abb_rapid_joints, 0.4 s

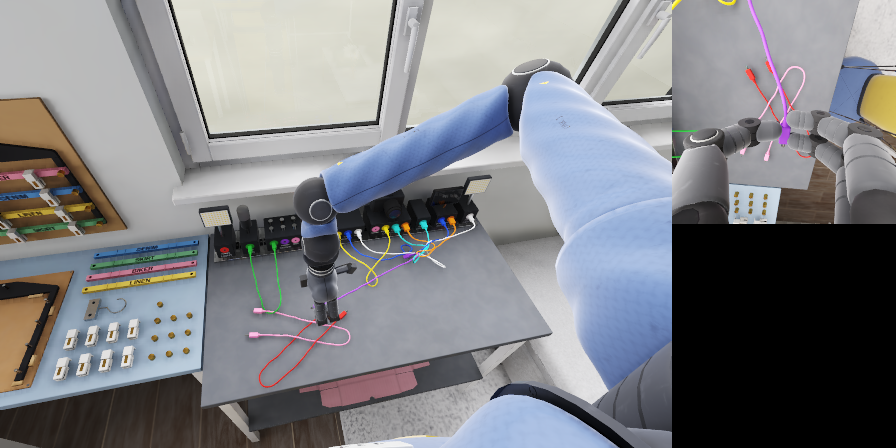R joints 82 33 -113 123 -69 -20 -2, 529 -67 175, -1 -1 -100, -100 1 0, 5, tips 0 -14 157, 15 12 158, -15 15 160. Torso joints 893. Base. Head -16 49. Camera 132 39 961, 63 -21 -75, -28 -96 4
MoveAbsJ [82.5,33.0,-112.8,122.9,-68.7,-19.6,-2.0], vmax, fine, tool0;
g_MoveTo 4.9;
Set_thumb [0.0,-13.8,156.6];
Set_index [15.2,12.1,158.3];
Set_middle [-15.2,15.0,159.7];
Set_torso [892.7];
Set_base [0.0,0.0,0.0];
Set_head [-16.3,48.8];

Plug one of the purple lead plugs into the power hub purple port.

MoveAbsJ [85.4,26.4,-114.5,121.8,-67.6,-17.4,7.2], vmax, fine, tool0;
g_MoveTo 0.0;
Set_thumb [0.0,1.8,147.1];
Set_index [15.2,-0.6,151.3];
Set_middle [-15.2,-1.8,150.6];
Set_torso [891.4];
